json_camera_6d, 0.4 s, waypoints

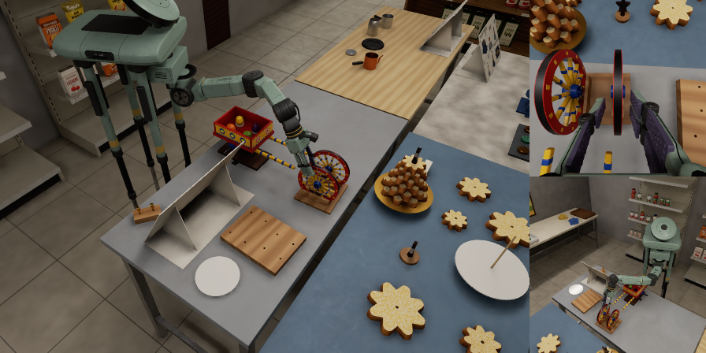R 173 -33 1426, 43 80 43, -52 60 -60, 38. Base. Camera 1140, 0 -71 -70
{"arm": {"position": [0.173, -0.033, 1.426], "rotation": [0.737, -0.034, -0.675, -0.524, 0.601, -0.603], "gripper": 0.038}, "base": [0.000, 0.000, 0.000]}

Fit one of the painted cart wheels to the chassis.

{"arm": {"position": [0.172, -0.033, 1.425], "rotation": [0.741, -0.030, -0.671, -0.527, 0.593, -0.609], "gripper": 0.000}, "base": [0.000, 0.000, 0.000]}
